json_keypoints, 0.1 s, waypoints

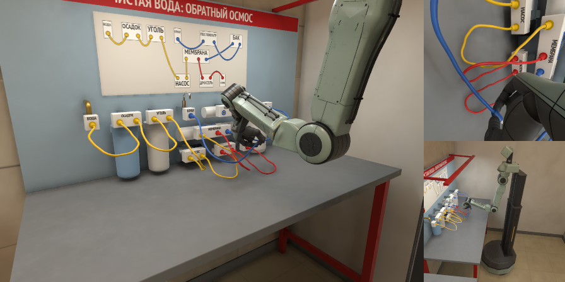R 454 -256 136, -50 -64 -58, 86 -28 -44, 1, tips 22 41 127, 24 69 130, 8 54 76, -14 52 67. Base. Camera -41 609 396, 64 -73 -24, -76 -65 -1
{"arm": {"points": [514.6, -179.6, 206.3, 445.1, -253.2, 140.9, 463.3, -259.0, 131.7], "thumb": [22.2, 41.1, 127.4], "index": [24.4, 69.1, 130.3], "middle": [8.4, 53.7, 75.7], "ring": [-13.6, 52.3, 66.8]}, "base": [0.0, 0.0, 0.000]}

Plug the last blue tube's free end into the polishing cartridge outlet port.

{"arm": {"points": [524.3, -171.6, 211.9, 461.5, -254.6, 151.2, 478.6, -257.9, 141.4], "thumb": [23.2, 52.9, 122.4], "index": [26.6, 56.1, 123.3], "middle": [8.4, 53.8, 75.6], "ring": [-13.6, 52.3, 66.7]}, "base": [0.4, 0.0, -0.001]}
